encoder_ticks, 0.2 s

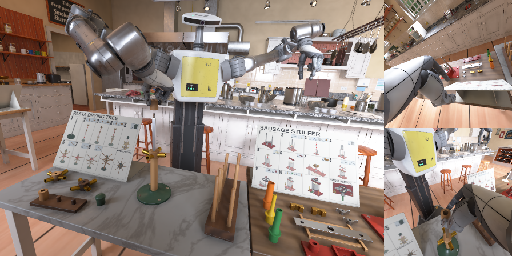R joints 91 69 -106 84 -29 92 105, 483 -273 380, -55 -15 -82, -26 96 0, 12, tips 15 31 134, 17 69 135, 7 48 68, -11 47 60. L joints 92 122 -75 122 -79 65 -156, 427 421 504, 0 0 -100, -100 0 0, 24, tips 14 -23 134, 17 -78 135, 7 -47 80, -11 -43 71. Torso joints 793. Base. Camera 1129 -313 471, -93 26 -27, 26 97 6
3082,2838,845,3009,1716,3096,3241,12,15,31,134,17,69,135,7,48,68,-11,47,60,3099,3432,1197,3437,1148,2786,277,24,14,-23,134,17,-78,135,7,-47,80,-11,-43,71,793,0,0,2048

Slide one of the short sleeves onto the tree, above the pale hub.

3082,2834,842,3007,1711,3095,3244,0,16,44,130,18,57,132,7,48,67,-11,47,60,3099,3432,1197,3436,1148,2786,277,24,14,-23,134,16,-79,135,7,-47,81,-11,-43,71,793,0,0,2048
